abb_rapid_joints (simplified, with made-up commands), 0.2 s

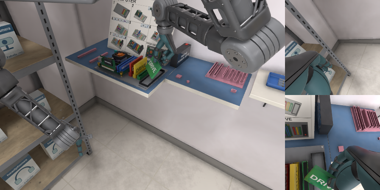R joints -7 42 -25 123 29 -96 107, 327 -226 980, -21 49 -84, 32 -78 -54, 3, tips 16 41 122, 24 59 124, 10 59 124, -10 43 56. L joints -9 7 -83 45 -48 -63 145, 75 111 632, -1 0 -100, -88 -48 1, 96, tips 15 12 123, 21 -106 124, 4 -106 125, -13 -107 122. Torso joints 576. Camera -371 -267 1364, 76 11 -64, 15 -99 0
T_ROB_R: MoveAbsJ [-6.8,42.1,-25.1,123.3,29.4,-96.4,106.6], v10, fine, tool0;
T_ROB_R: g_MoveTo 3.2;
T_ROB_R: Set_thumb [16.2,40.7,122.0];
T_ROB_R: Set_index [23.6,58.5,124.1];
T_ROB_R: Set_middle [9.6,59.3,124.1];
T_ROB_R: Set_ring [-10.2,43.1,56.1];
T_ROB_L: MoveAbsJ [-8.8,7.5,-82.5,44.7,-47.6,-63.1,144.8], v10, fine, tool0;
T_ROB_L: g_MoveTo 96.0;
T_ROB_L: Set_thumb [15.0,12.0,123.1];
T_ROB_L: Set_index [21.1,-105.7,124.2];
T_ROB_L: Set_middle [4.0,-106.2,125.3];
T_ROB_L: Set_ring [-12.6,-106.9,121.5];
Set_torso [576.1];

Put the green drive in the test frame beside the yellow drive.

T_ROB_R: MoveAbsJ [-1.5,45.0,-32.3,124.0,26.3,-95.2,94.7], v150, fine, tool0;
T_ROB_R: g_MoveTo 0.0;
T_ROB_R: Set_thumb [19.9,70.9,105.7];
T_ROB_R: Set_index [20.5,42.0,116.9];
T_ROB_R: Set_middle [4.9,42.8,115.6];
T_ROB_R: Set_ring [-10.1,43.2,56.1];
T_ROB_L: MoveAbsJ [-8.8,7.4,-82.5,44.5,-47.6,-63.0,144.8], v10, fine, tool0;
